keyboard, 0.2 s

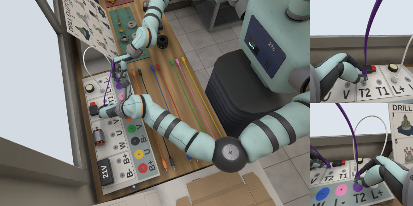R -176 664 453, -16 71 -69, -97 0 23, 2, tips 13 29 104, 13 49 106, 6 37 54. L -215 662 322, -39 71 59, 83 0 55, 1, tips 8 -29 105, 14 -48 106, 5 -38 54. Base. Camera 746, -3 89 45, 100 3 0

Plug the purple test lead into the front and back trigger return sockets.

R> x2 L> d1 r1 s1 x1
